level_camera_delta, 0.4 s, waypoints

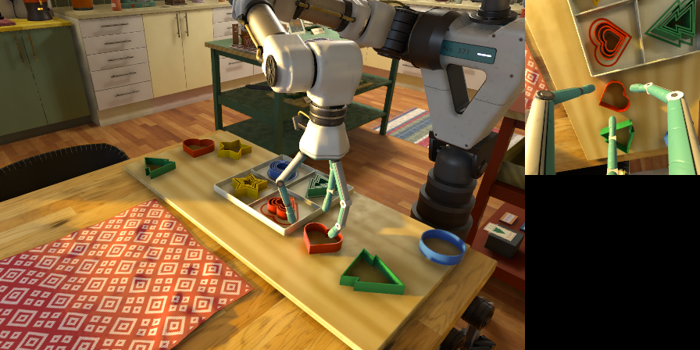R 108 435 588, -1 100 0, 100 1 0, 78, tips 0 -45 199, 39 23 199, -40 23 200. Base. Camera 503, 0 50 87, 100 -1 0

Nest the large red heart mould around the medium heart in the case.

R508512490500515500501t500500500i500500500m500501500 B500500500
